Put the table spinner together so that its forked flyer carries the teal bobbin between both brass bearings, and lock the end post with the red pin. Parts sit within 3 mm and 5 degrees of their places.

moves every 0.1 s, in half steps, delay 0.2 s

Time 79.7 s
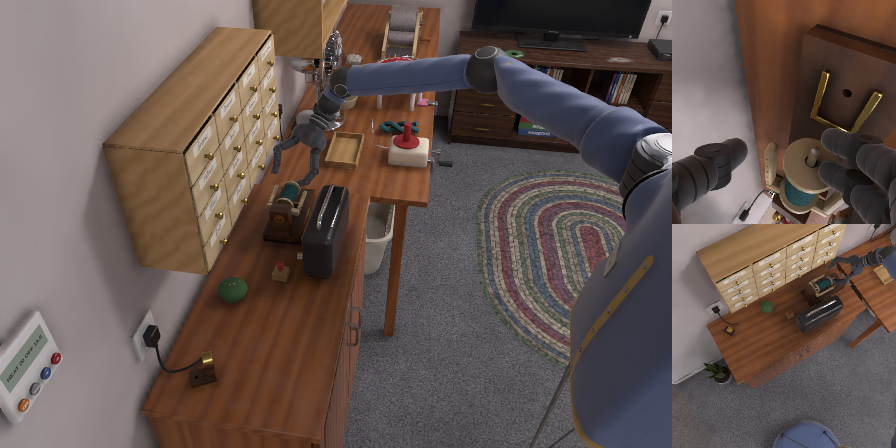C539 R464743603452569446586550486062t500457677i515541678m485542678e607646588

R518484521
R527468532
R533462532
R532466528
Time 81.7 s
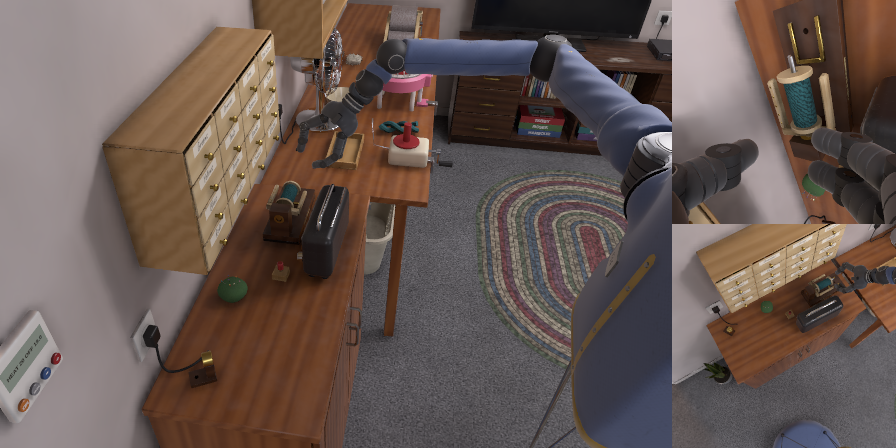C539 R483711584438577484573550454044t500466676i515533678m485532678e650643599

R498470386502528499500
R498484384500526500500
R497490382498524501500e399496483
R494494382496522501500e392494479
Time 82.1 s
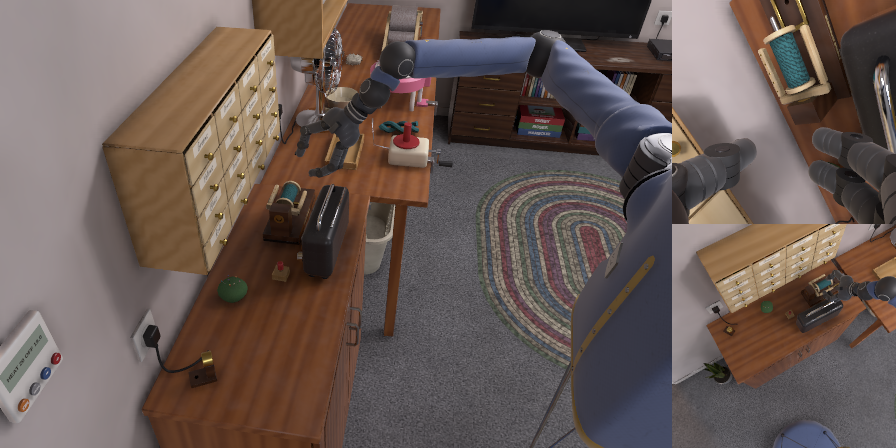C539 R483704562437577501562552441046t500465677i515533678m485533678e644640598

R491502382493520501500e389496474
R488510384491518502500e392506471
R485516387488516505500e396514470
R482526389485514505500e402522468
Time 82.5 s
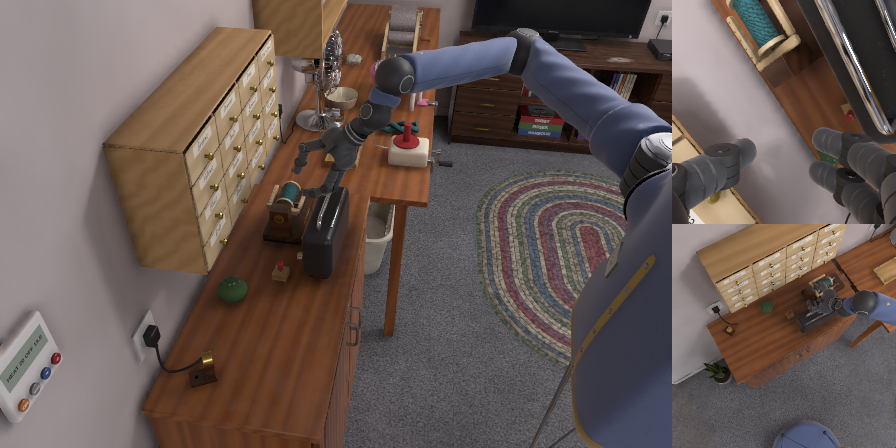C539 R481703538436576509550551430046t500465677i515533678m485533678e628637595

R480538393485512505500e408532466
R477540396484508506500e416536469
R476546397484506506500
R473548400482506507500
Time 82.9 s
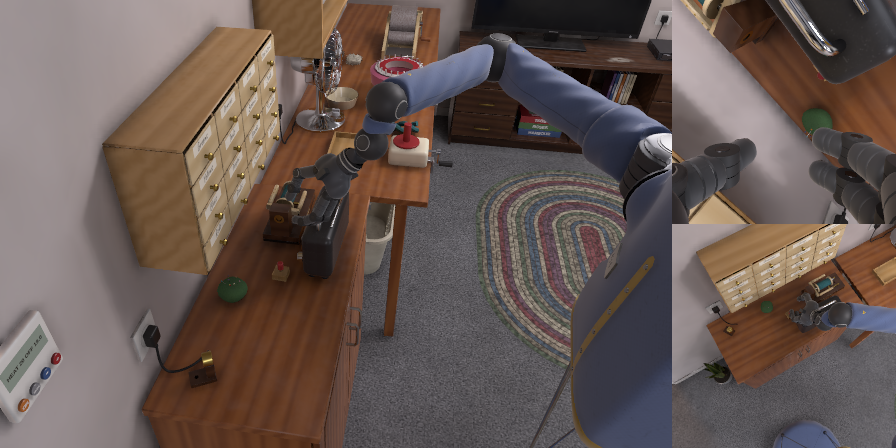C539 R476709516434575508541545421046t500465677i515533678m485533678e610638589

R470548402481504508500
R466552405479502510500e450566469
R465552406479502510500
R463552408478500511500
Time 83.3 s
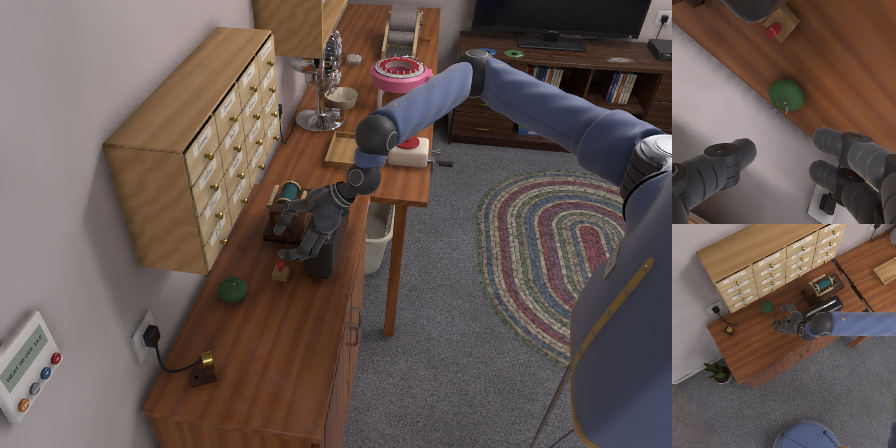C539 R469720495430572502536536414046t500465677i515533678m485533678e596646583

R463554410478500511500
R462554412476498512500
R459554412476498512500e477592470
R457556413475496514500e480590467
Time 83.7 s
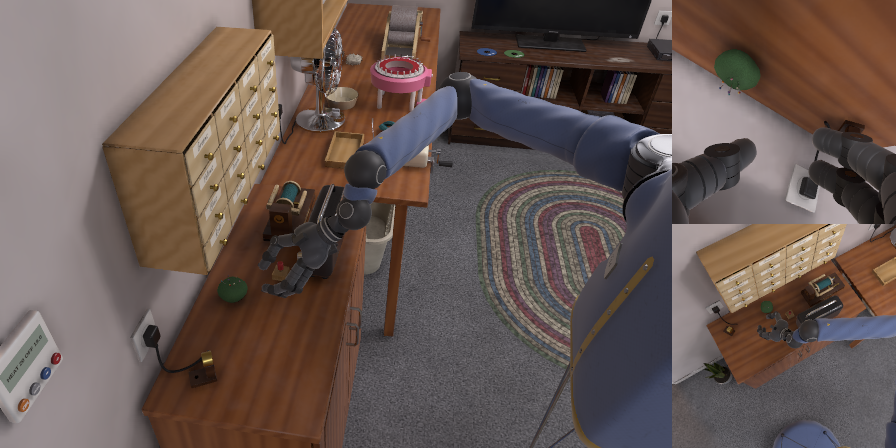C539 R461731476426566492532525409046t500465677i515533678m485533678e587659577

R457556413473496515500e482592463
R457556416475496516500e482592460
R458552420476496515500
R463546432479496513500
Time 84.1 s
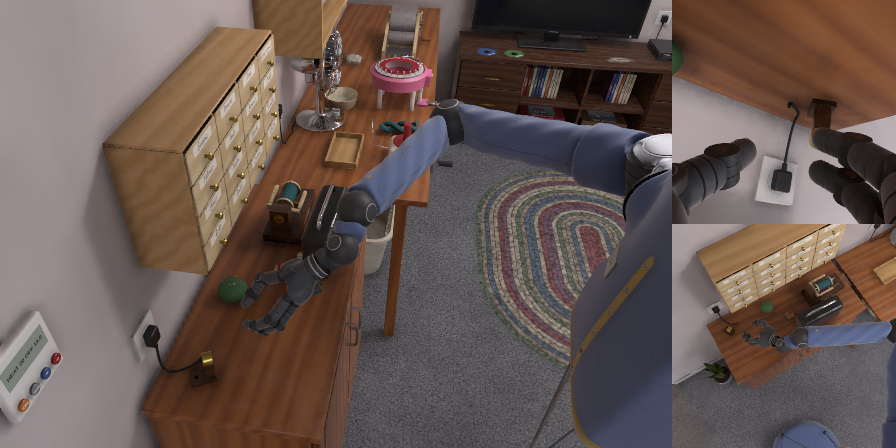C539 R452742457421558480532511406046t500465677i515533678m485533678e583675570

R472536448483496511500
R483520470489496509500
R494510487
hold
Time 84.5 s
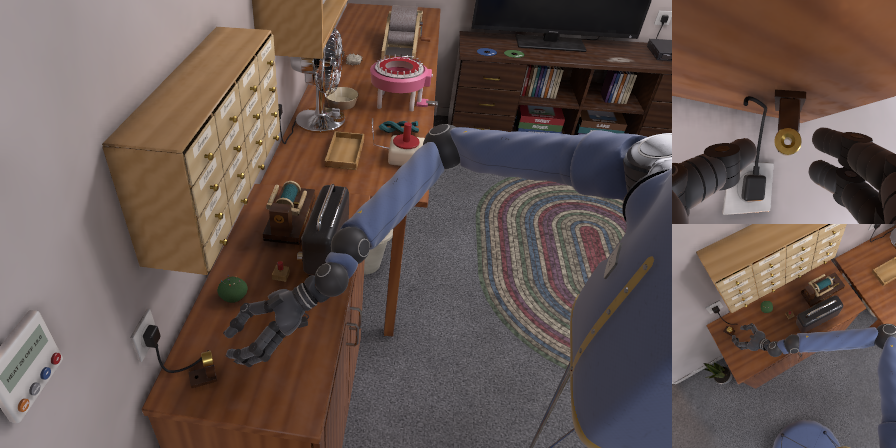C539 R444751444418549471534501406046t500465677i515533678m485533678e579689563

hold
hold
hold
hold
R499502498
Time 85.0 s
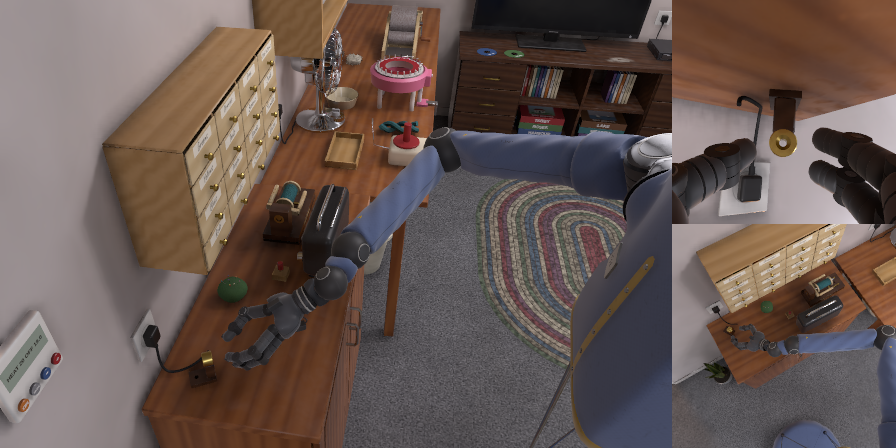C539 R444751443417547469535500406046t500465677i515533678m485533678e579692562

hold
R500502497
hold
hold
R494514492500502500500
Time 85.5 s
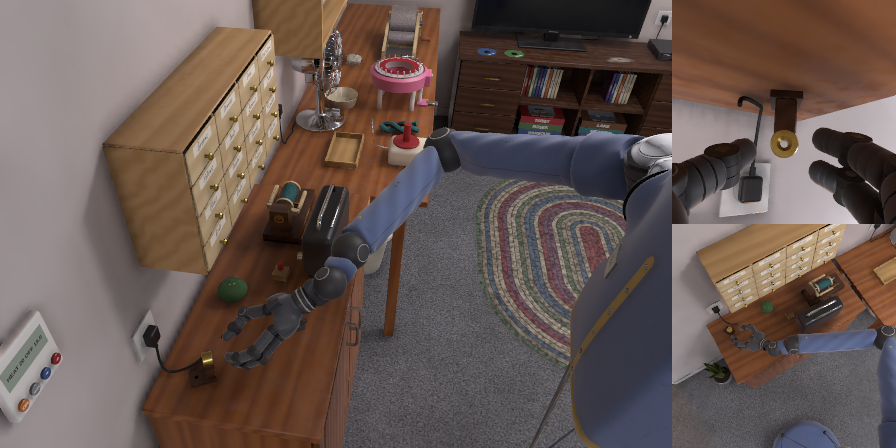C539 R443752443417547469535500406046t500465677i515533678m485533678e579692562

R484526487500504500500
R472530482e468522462
R463526481e463516460
R464520486e466514463
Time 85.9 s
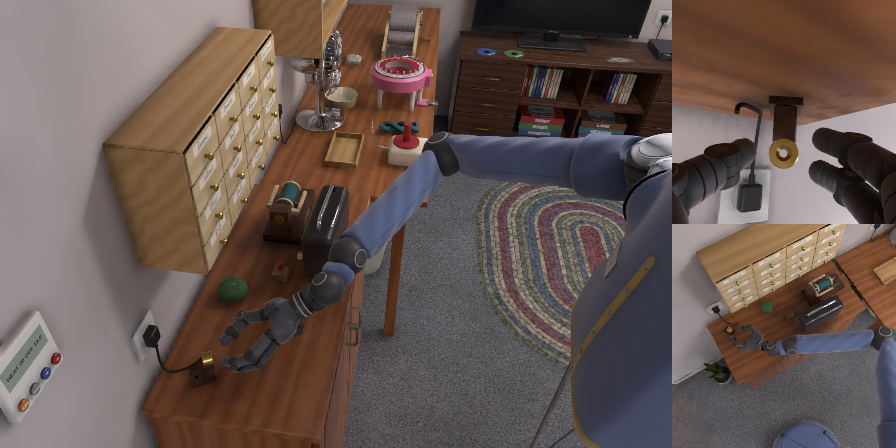C539 R441755442417547470533500406046t500465677i515533678m485533678e578694560

R473518486
R479512491
R487510490
hold
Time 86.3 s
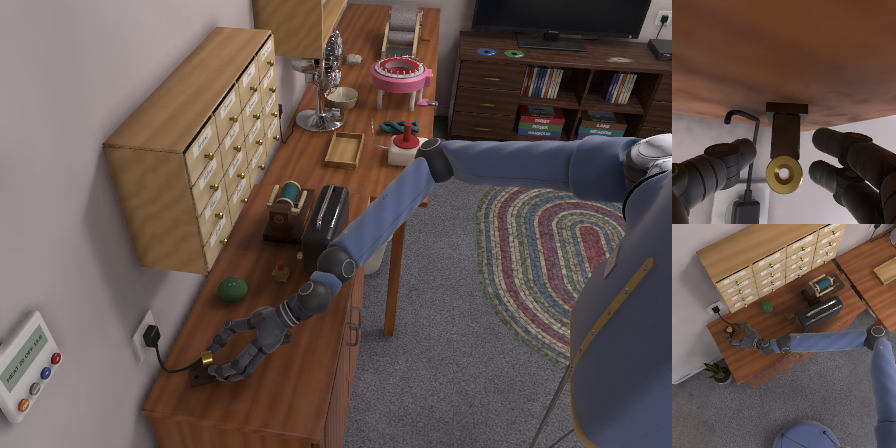C539 R434759439417547471533500406046t500465677i515533678m485533678e573695555

R499502496
hold
hold
Rt500505499i500496500m500496500
Rt500506499i500495500m500495500
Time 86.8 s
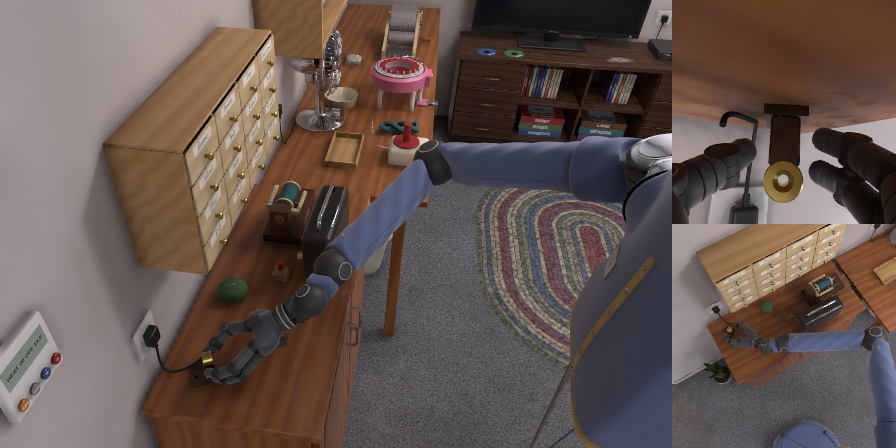C539 R432760439417547471533500406046t500465677i515533678m485533678e572696553

hold
Rt500505500i500495500m500495500
Rt500504500i500495500m500496500
Rt500504500i500495500m500496500
Rt500504500i500495500m500496500
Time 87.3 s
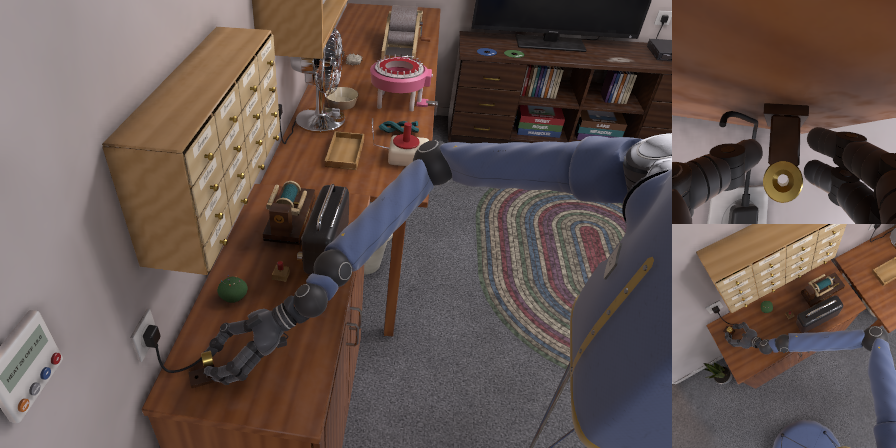C539 R432760439417547471533500406035t500471676i515528678m485528678e572696553

Rt500504500i500495500m500496500
Rt500504500i500495500m500495500
Rt500499500i500495500m500501500
Rt500504499i500498499m500497499
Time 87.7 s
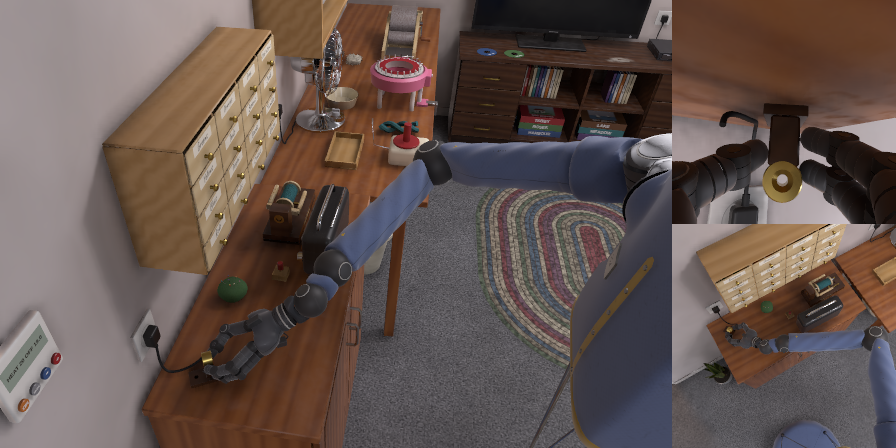C539 R432760439417547471533500406025t500476676i515522678m485524678e572696553

Rt500511496i500493497m500492497
Rt500519492i500488495m500486495
Rt500519492i500487495m500486495
Ri500486495m500486495
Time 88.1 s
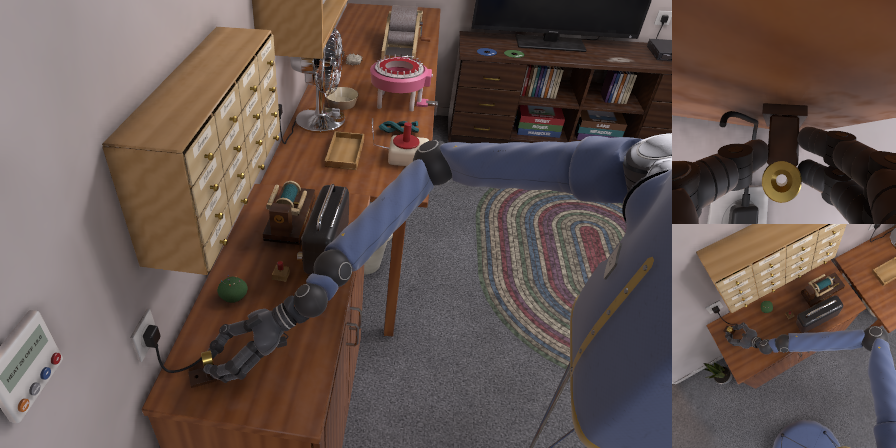C539 R432760439417547471533500406022t500477676i515521678m485522678e572696553

R500488497
R503474497
R503468497
R500474497
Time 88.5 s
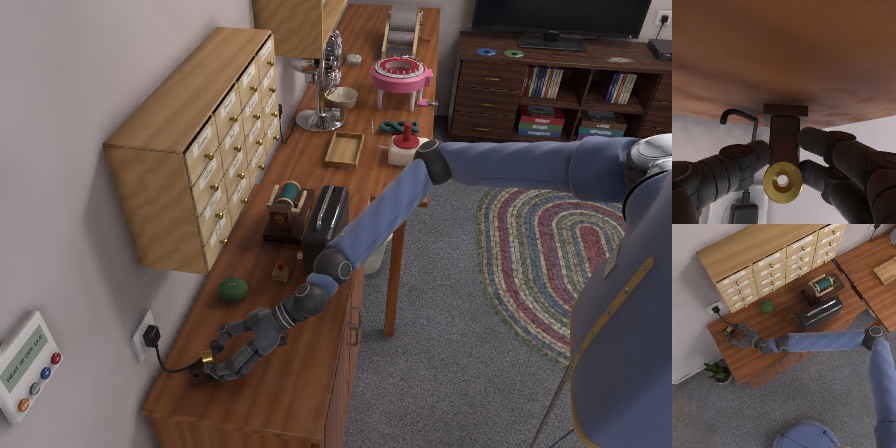C539 R432759439417547471533500406021t500478675i515521678m485522677e572696553

R500484497
hold
hold
hold
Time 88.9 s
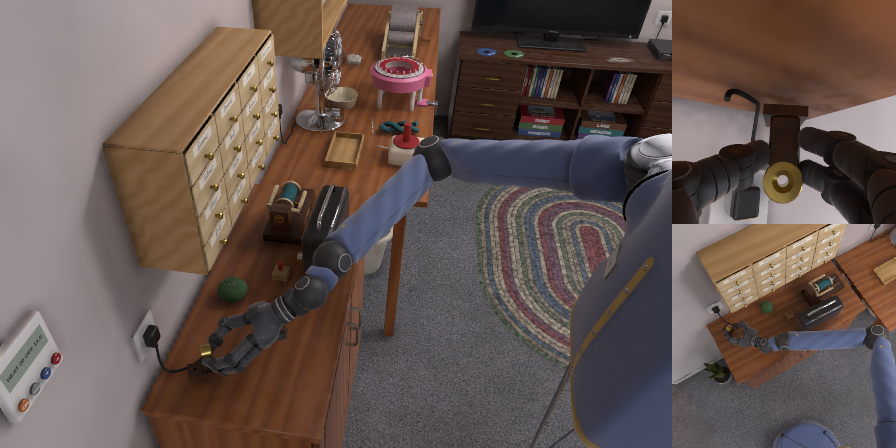C539 R432754439417547471533500406021t500478675i515521678m485522677e572693554

hold
hold
R502500496
hold
R502500496
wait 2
R520492502505498496500
R543482508508496494500e500474513
R565470515509492489500
R582470519512488487500
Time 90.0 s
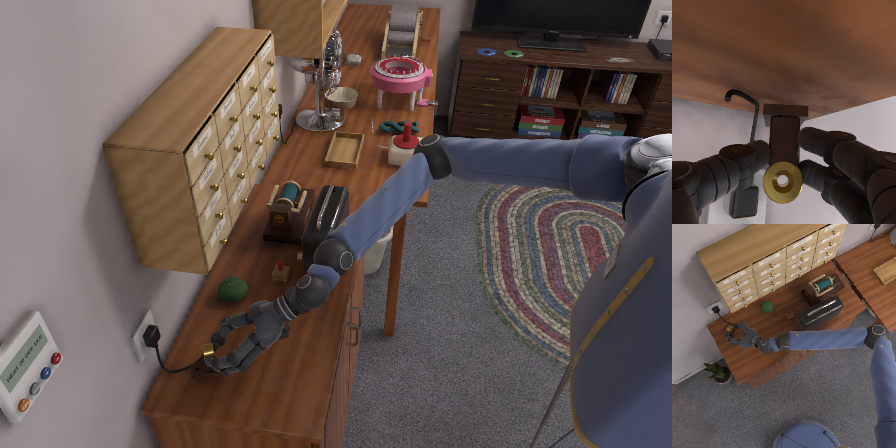C539 R435753439418549471534501406021t500478675i515521678m485522677e572693555

R593478523512482487500
R599488526509476489500
R597500528500470494500e565480555
R594510527494466500500
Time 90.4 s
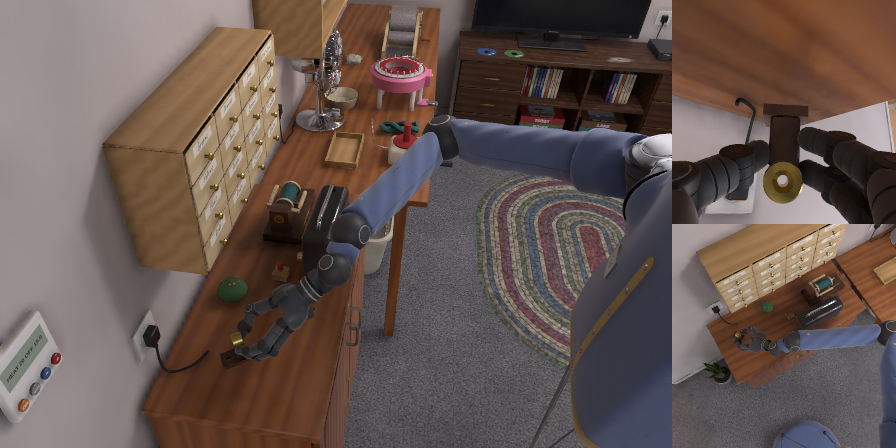C539 R453748444425557467543505410021t500478675i515521678m485522677e578683564

R586522527491464502500
R576528525488464505500
R564530519485466507500
R555532516485468507500
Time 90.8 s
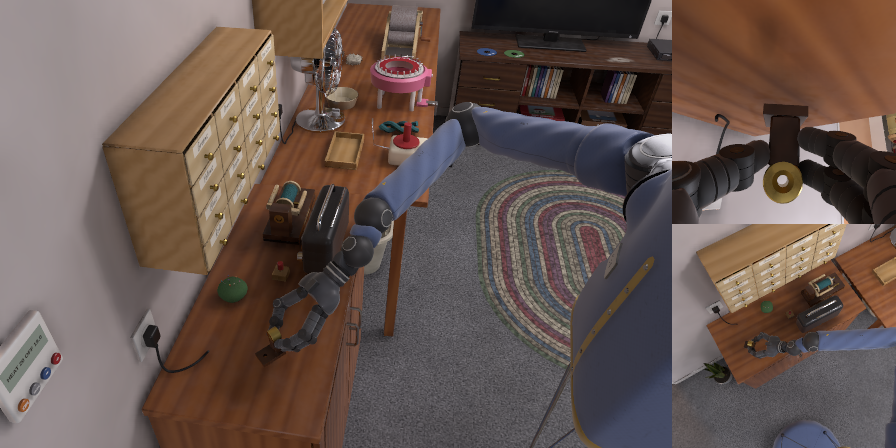C539 R471750449435556448563502422021t500478675i515521678m485522677e595680577

R544526512487474506500
R531518508491482505500
R515512503
hold
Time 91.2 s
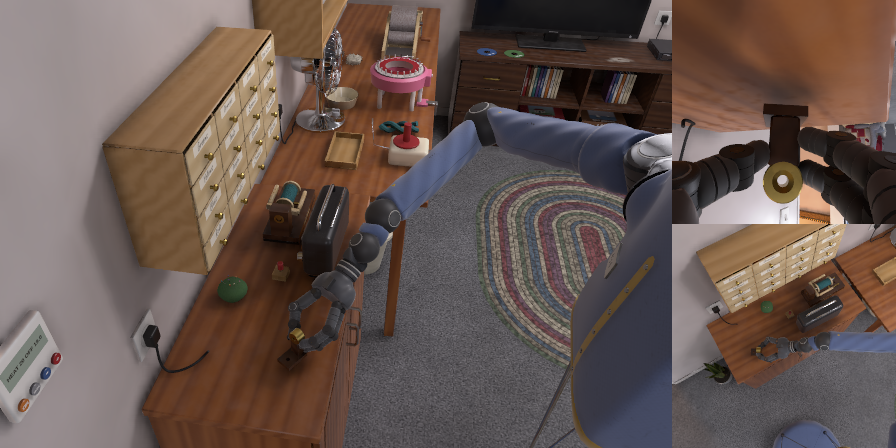C539 R482755452445547431577498436021t500478675i515521678m485522677e609684583

hold
hold
R502506499499498498500
R502512499500498497500
R502514499t500517494i500485494e477504488
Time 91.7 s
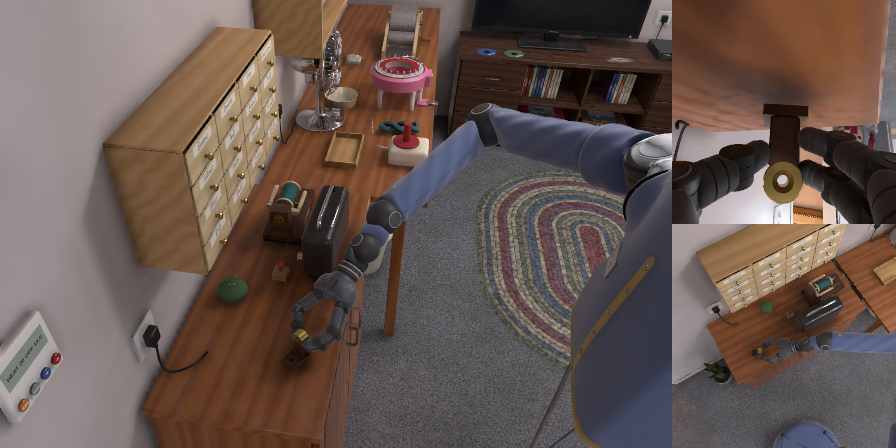C539 R483756453446546430578498438021t500478675i515521678m485522677e611684583

R502514499
R502510499
R500508497
R500506497
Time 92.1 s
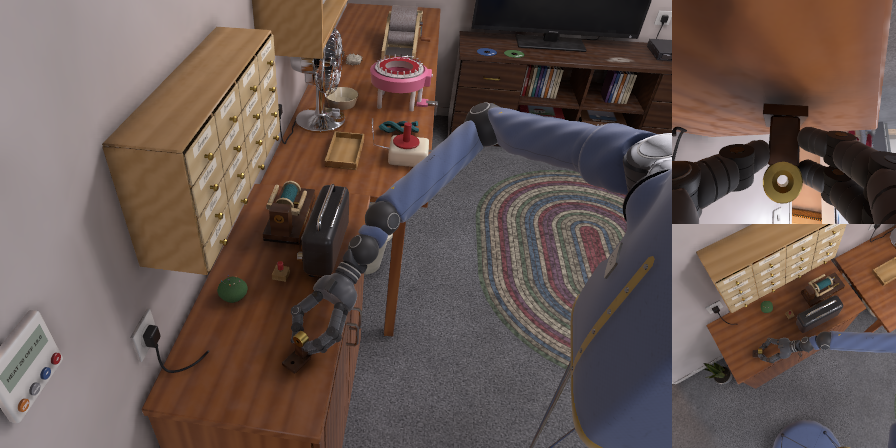C539 R483758453447547429579497439021t500478676i515521678m485522677e610684583

hold
hold
hold
Rt500509497i500492498m500493498
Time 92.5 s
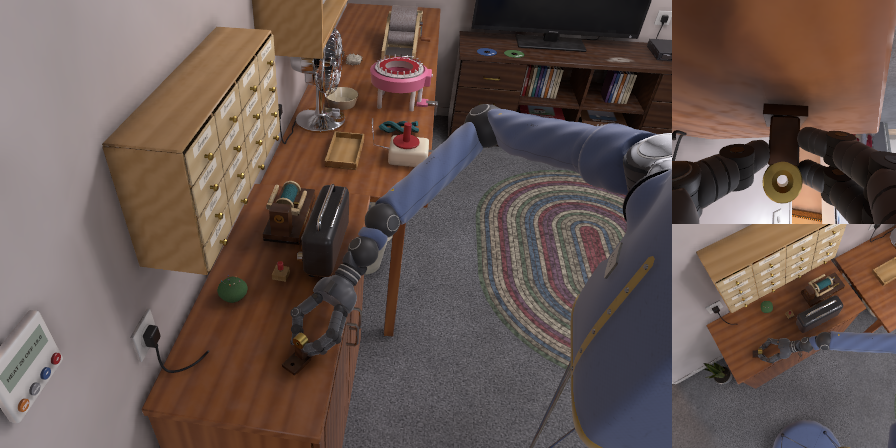C539 R483760453447547429579497439022t500477676i515521678m485522678e610685583

Rt500499500i500499500m500499500
Rt500499500i500502500m500502500
Rt500498500i500503500m500503500
Rt500497500i500504500m500504500
Rt500492500i500509500m500508500
Rt500490500i500511500m500510500
Rm500507500
Rt500495500m500504500
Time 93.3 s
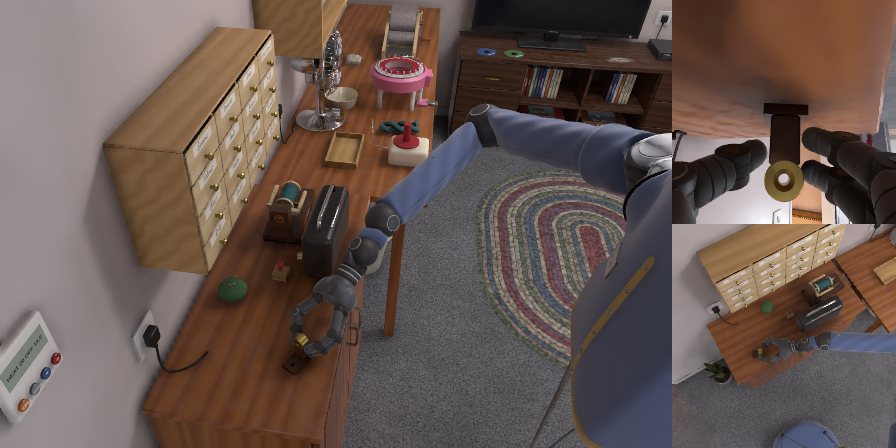C539 R483760453447547429579497439031t500473676i515525678m485527678e610685583

hold
hold
hold
R505496503
R514488514
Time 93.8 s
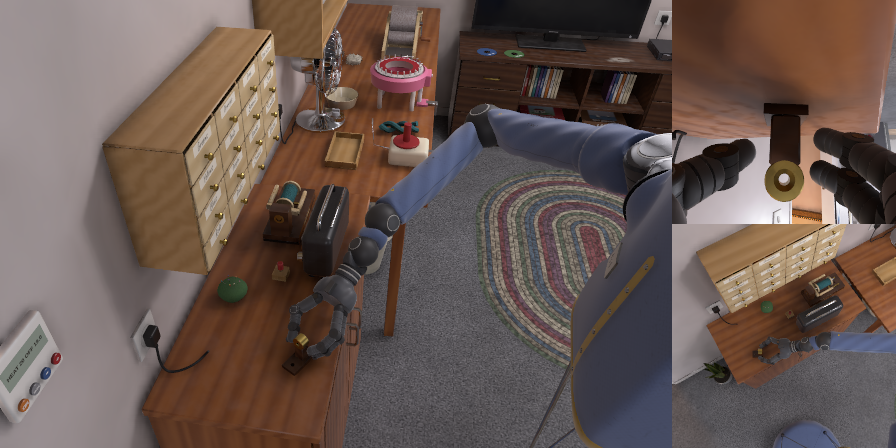C539 R483760453447547429579497439047t500464676i515534678m485534678e610685583

R519478523502500499500
R519472523506502495500
R512470511512502490500
R503472497519502482500
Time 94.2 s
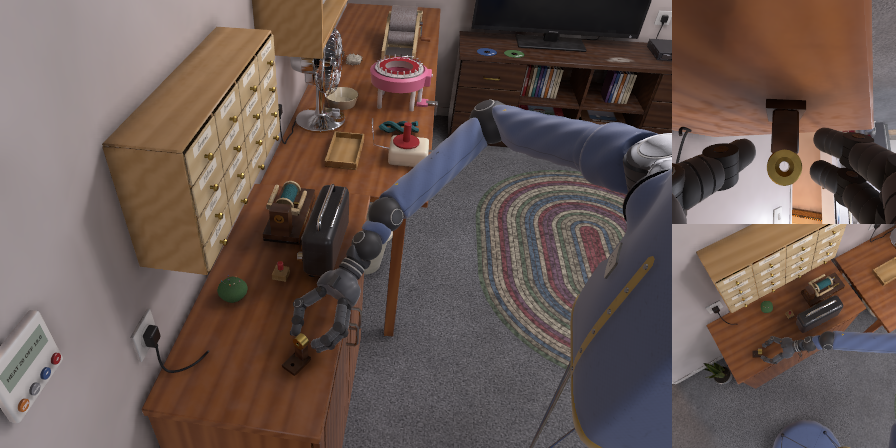C539 R486756457447548430579497438048t500464676i515534678m485534678e613683585

R495472488523504475500
R493472485528506471500
R494472487529506470500e394430462
R494472487529506470500
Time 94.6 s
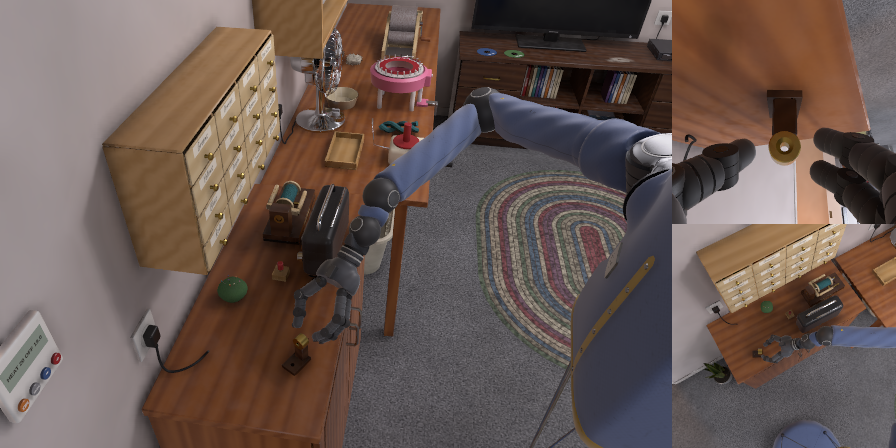C539 R486751457453563439576495436048t500464676i515534678m485534678e608674585

R493474485529506470500
R490480482529506470500
R487482482529506470500
R489486481531506468500
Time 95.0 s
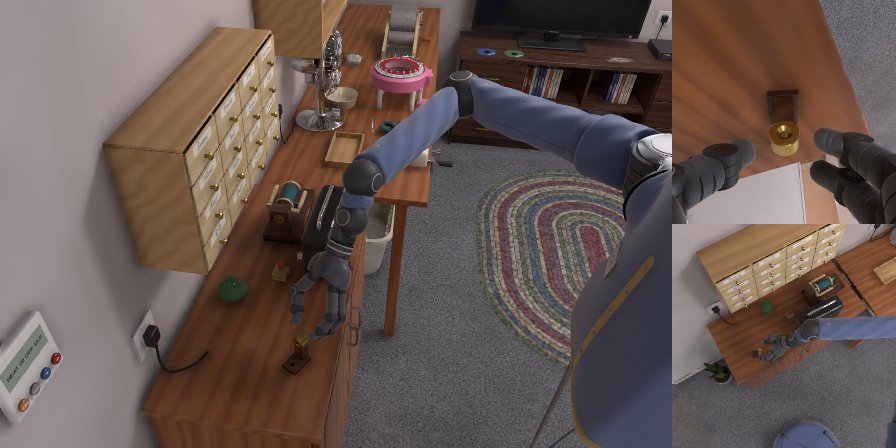C539 R485746456465582454572492431048t500464676i515534678m485534678e589659578

R487488479531506468500
R486492478529506470500
R486496478529506470500e391438385
R486500478529506470500e393418368
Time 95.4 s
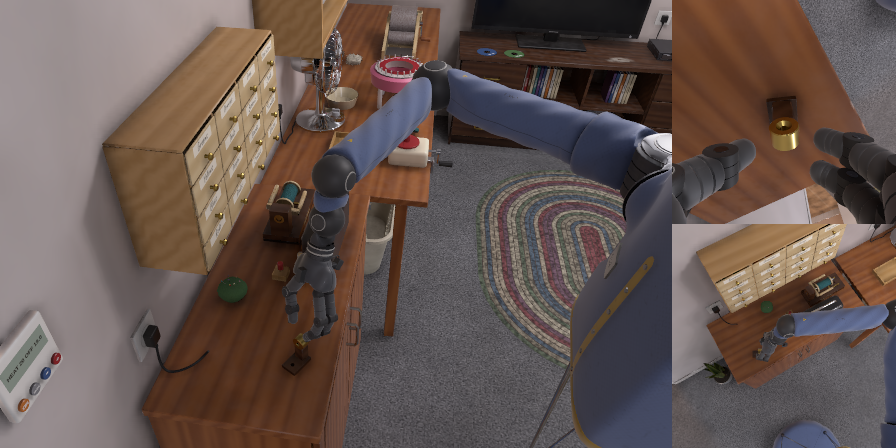C539 R482743453482595473567492427048t500464676i515534678m485534678e568645563

R483500477529506470500e399412357
R482502479529506470500e406438349
R482506481528506471500e414462347
R483508483528506474500e421472339
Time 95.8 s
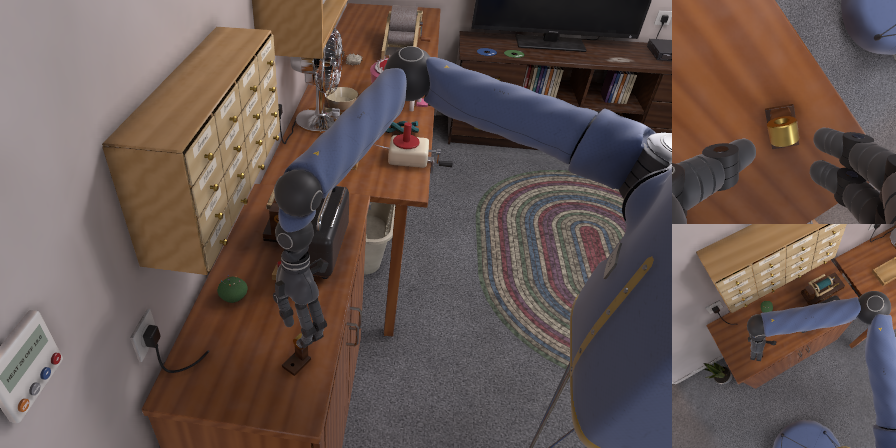C539 R479743450502600492563493422048t500464676i515534678m485534678e549627540

R487506485525504476500e435484353
R491504487520504483500e449498375
R495504491512502490500e466510414
Re477516446
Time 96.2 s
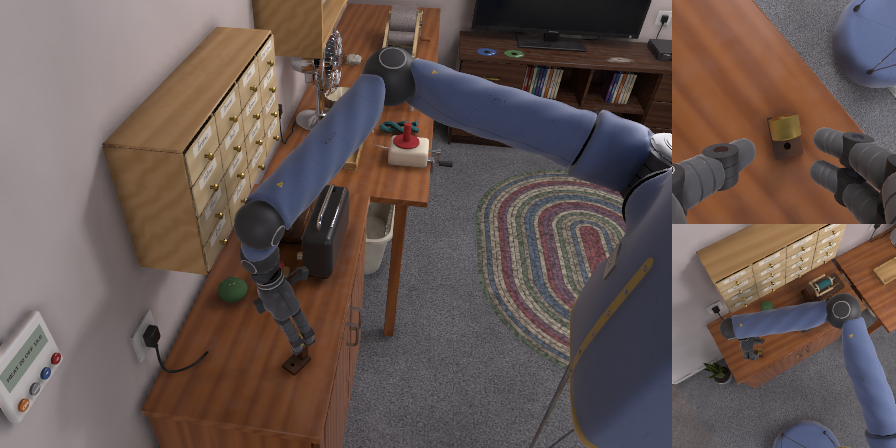C539 R476744448520598509559495419048t500464676i515534678m485534678e535617513

hold
hold
hold
hold
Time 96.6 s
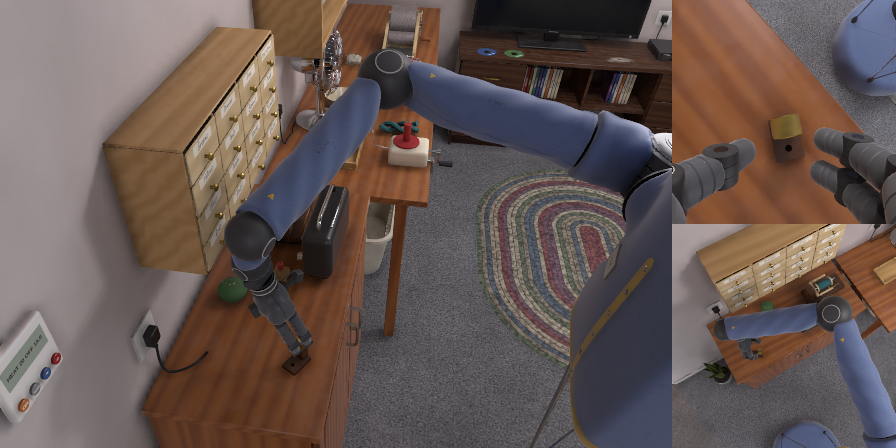C539 R475744448523596512558497419048t500464676i515534678m485534678e533614504

R505520496e487520472
R507538499e485516463
R511550504e483516459
R514552504e484524466
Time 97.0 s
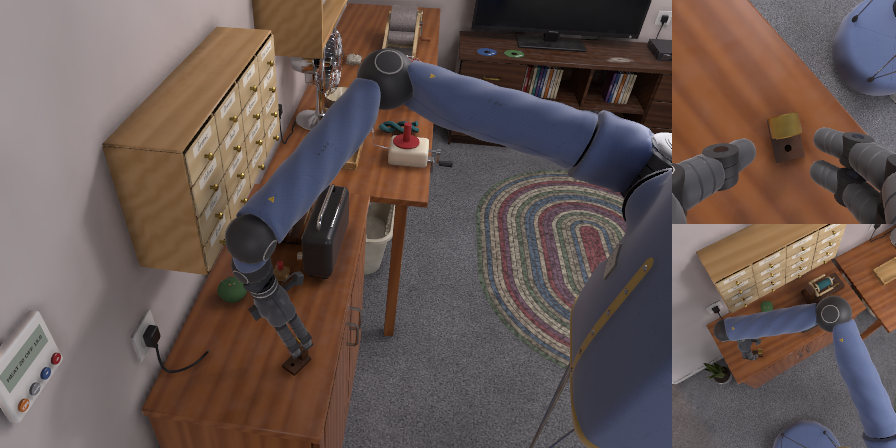C539 R475747447523596513558497419048t500464676i515534678m485534678e532614503

R514546504e485534476
R511538504e484544482
R510530502e486542483
R508524501e486542483
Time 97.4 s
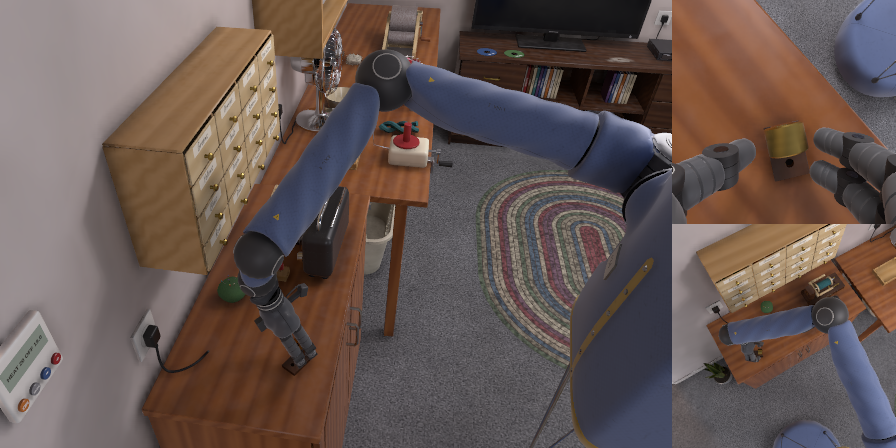C539 R477756449523596513558497419048t500464676i515534678m485534678e532614500

R504512499
hold
hold
hold
